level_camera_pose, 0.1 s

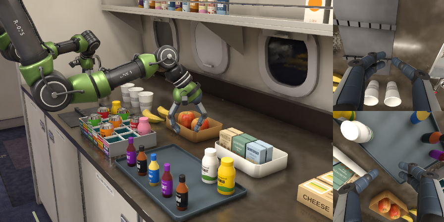R 61 431 1090, -1 100 1, -100 -1 7, 43, tips 0 -31 145, 12 29 146, -12 29 146. L -388 452 1712, 0 100 0, -52 0 85, 12, tips 0 15 145, 12 -14 147, -12 -14 146. Base. Camera 579, 0 32 95, 100 1 0
R515608522499600501400499507043t500500500i500500500m500500500 L403613678500600500448500585012t500500500i500500500m500500500 B500500500

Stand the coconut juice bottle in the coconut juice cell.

R526608509500600500401500516043t500501500
